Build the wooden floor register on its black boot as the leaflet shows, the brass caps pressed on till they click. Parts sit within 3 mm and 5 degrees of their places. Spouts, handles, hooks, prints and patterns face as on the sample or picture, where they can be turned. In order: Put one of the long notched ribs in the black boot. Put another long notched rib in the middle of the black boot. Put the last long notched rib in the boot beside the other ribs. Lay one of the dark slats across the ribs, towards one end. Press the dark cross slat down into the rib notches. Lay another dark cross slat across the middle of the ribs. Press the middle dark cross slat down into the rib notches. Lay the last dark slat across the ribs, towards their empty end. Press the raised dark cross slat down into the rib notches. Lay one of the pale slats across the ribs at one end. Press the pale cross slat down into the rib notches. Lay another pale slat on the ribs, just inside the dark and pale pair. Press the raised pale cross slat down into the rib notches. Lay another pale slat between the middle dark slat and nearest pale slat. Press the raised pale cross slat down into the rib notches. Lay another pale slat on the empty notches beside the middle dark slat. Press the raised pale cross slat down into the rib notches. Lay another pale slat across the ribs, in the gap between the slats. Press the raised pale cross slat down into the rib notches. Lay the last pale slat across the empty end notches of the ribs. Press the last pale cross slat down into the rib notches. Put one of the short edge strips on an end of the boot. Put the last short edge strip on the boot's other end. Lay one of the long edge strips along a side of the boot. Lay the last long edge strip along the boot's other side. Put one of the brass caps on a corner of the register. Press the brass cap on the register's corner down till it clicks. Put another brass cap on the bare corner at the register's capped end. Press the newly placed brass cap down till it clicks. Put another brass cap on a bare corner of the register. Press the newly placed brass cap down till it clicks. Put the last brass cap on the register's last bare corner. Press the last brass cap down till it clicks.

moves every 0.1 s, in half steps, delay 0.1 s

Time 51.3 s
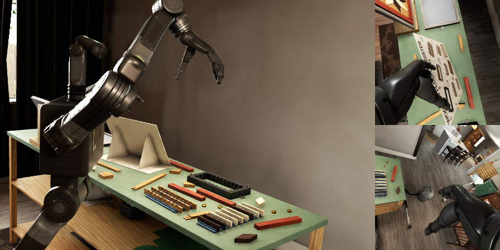C511 R511528563500600500600500499096t515488623i521606624m504606625r487607622l472604602e455539524 L434596842563577496568443454072t515512623i515395624m506457575r490460567l478462563e389577767

Ll500499497
hold
hold
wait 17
L512492487502504502500t500498501i500508502
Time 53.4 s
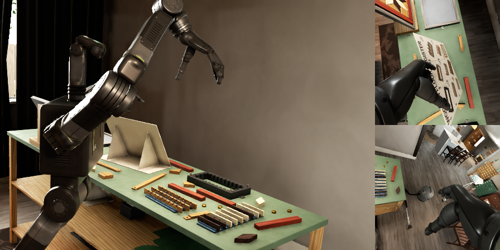C511 R511528563500600500600500499096t515488623i521606624m504606625r487607622l472604602e455539524 L434596842563577496568443454072t515512623i515395624m506457574r490460566l478461560e389577767

L523488474504508504500t500493502i500513502
L537490458505516507500t500488501i500516501
L547496445507522509500t500487501i500512500
L558502430509526509500t500490500i500511500
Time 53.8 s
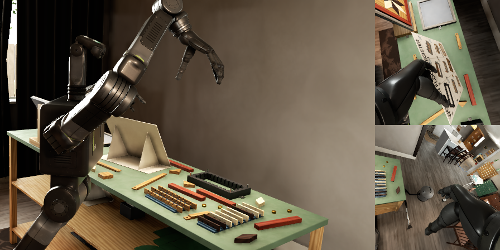C511 R511528563500600500600500499096t515488623i521606624m504606625r487607622l472604602e455539524 L440595835559580493565447445053t515502625i515411625m506457574r490460566l478461560e386577766

L566508419511530511500i500512500
L568512411513534512500t500497498i500512500
L567516409513534512500t500492499i500511500
L565520409513534510500t500489500i500512500
